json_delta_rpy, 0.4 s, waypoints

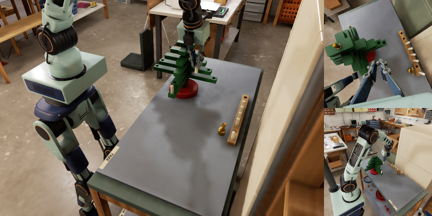R 509 212 229, 4 32 -95, 99 -11 1, 12. Base. Camera 750 -615 707, -33 69 -64, 91 42 -1

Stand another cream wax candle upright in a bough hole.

{"arm": {"position": {"x": -68.1, "y": -38.5, "z": -2.0}, "rotation": {"roll": -0.5, "pitch": 0.6, "yaw": 7.1}, "grip": 0.06}, "base": {"forward": -0.3, "left": 0.0, "turn_left": 0.0}}
